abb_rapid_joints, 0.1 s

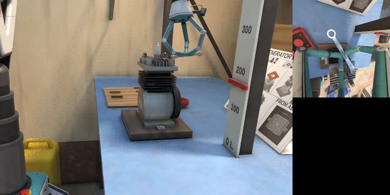R joints 110 24 -108 65 -90 91 -29, 691 -176 981, 12 -29 -95, -40 -89 22, 6, tips 0 -4 166, 15 9 169, -6 2 167. Torso joints 313. Camera 443 -1052 1121, 13 95 -29, 99 -12 5
MoveAbsJ [110.0,24.1,-108.1,65.1,-89.9,91.3,-29.1], vmax, fine, tool0;
g_MoveTo 6.0;
Set_thumb [0.0,-4.0,165.9];
Set_index [15.4,8.9,168.6];
Set_middle [-5.9,2.5,167.3];
Set_torso [313.1];

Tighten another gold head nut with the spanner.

MoveAbsJ [109.9,24.1,-108.1,64.8,-89.8,91.4,-28.9], vmax, fine, tool0;
g_MoveTo 0.0;
Set_thumb [0.0,0.2,164.0];
Set_index [6.8,4.4,163.6];
Set_middle [0.6,-0.8,162.9];
